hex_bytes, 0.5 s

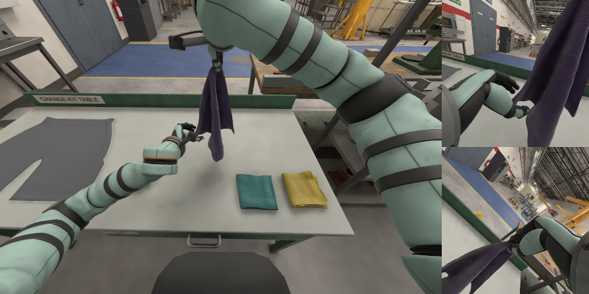R -10 156 422, 0 94 34, 0 -34 94, 0, tips 10 32 105, 18 38 104, 4 41 106. L -84 358 375, 61 57 55, 61 10 -78, 40, tips 13 -13 104, 18 -66 105, 3 -66 105. Base. Head 0 42. Camera 752, 0 76 65, 100 0 0

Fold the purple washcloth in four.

800800800800800800FFF8008008008008008008008008007F37EB83D8008008008C27FE7D880080082B8008008257FA800800800800800
